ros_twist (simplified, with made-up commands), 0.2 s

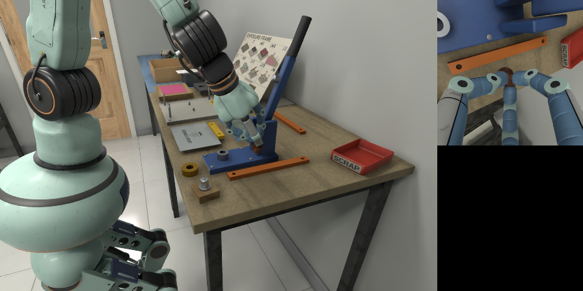R 366 -205 109, 49 4 -87, 69 -63 36, 8, tips 0 -11 145, 10 6 145, -11 6 145. Base. Camera 117 -672 374, 28 83 -48, 94 -33 -3

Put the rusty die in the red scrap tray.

twist: {linear: {x: 0.161, y: -0.170, z: 0.011}, angular: {x: -0.22, y: -0.13, z: -0.58}}
gripper: {position: 0.024}
thumb: {thumb_x: 0.000, thumb_y: 0.000, thumb_z: 0.000}
index: {index_x: 0.000, index_y: 0.000, index_z: 0.000}
middle: {middle_x: 0.000, middle_y: 0.000, middle_z: 0.000}
cmd_vel: {linear: {x: 0.000, y: 0.000}, angular: {z: 0.00}}
